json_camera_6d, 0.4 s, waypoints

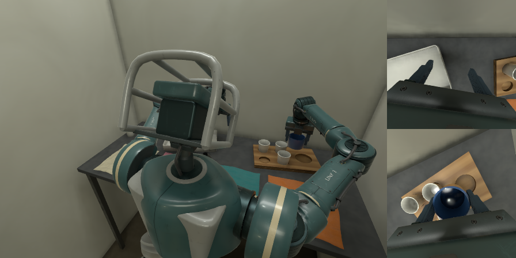R 498 54 896, 19 74 64, 84 21 -50, 71. L 163 -43 1076, 18 76 62, 80 25 -54, 85. Base. Camera 635, -6 -87 -49
{"right": {"position": [0.498, 0.054, 0.896], "rotation": [0.504, -0.636, 0.585, 0.842, 0.212, -0.495], "gripper": 0.071}, "left": {"position": [0.163, -0.043, 1.076], "rotation": [0.572, -0.594, 0.565, 0.800, 0.254, -0.543], "gripper": 0.085}, "base": [0.000, 0.000, 0.000]}

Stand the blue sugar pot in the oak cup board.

{"right": {"position": [0.544, 0.081, 0.896], "rotation": [0.554, -0.623, 0.553, 0.805, 0.231, -0.546], "gripper": 0.067}, "left": {"position": [0.163, -0.043, 1.076], "rotation": [0.572, -0.594, 0.565, 0.800, 0.254, -0.543], "gripper": 0.085}, "base": [0.000, 0.000, 0.000]}
